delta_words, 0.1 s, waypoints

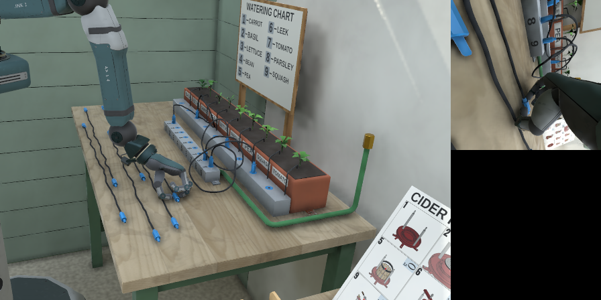R -98 607 1052, 27 80 -54, 91 -4 41, 9, tips 17 30 106, 18 64 108, 6 43 74. Base. Camera 1427, 2 39 92, 100 -6 0

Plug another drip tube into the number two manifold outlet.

R down 2 tipaway 0 close 3t501504501i501495500m500500500 B500500500
